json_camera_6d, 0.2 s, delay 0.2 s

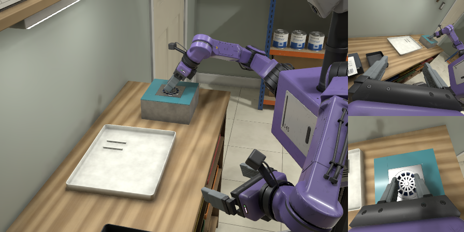R -15 -121 1569, -56 63 53, 23 -50 83, 44. L 109 134 806, -51 -7 86, 80 -41 44, 94. Base. Camera 793, 0 -87 -50
{"right": {"position": [-0.015, -0.121, 1.569], "rotation": [-0.796, -0.588, -0.140, 0.226, -0.504, 0.833], "gripper": 0.044}, "left": {"position": [0.109, 0.134, 0.806], "rotation": [-0.317, -0.911, -0.264, 0.801, -0.406, 0.439], "gripper": 0.094}, "base": [0.000, 0.000, 0.000]}

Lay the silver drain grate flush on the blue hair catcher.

{"right": {"position": [0.016, -0.177, 1.527], "rotation": [-0.796, -0.589, -0.140, 0.226, -0.504, 0.833], "gripper": 0.073}, "left": {"position": [0.109, 0.134, 0.806], "rotation": [-0.317, -0.911, -0.264, 0.801, -0.406, 0.439], "gripper": 0.094}, "base": [0.000, 0.000, 0.000]}
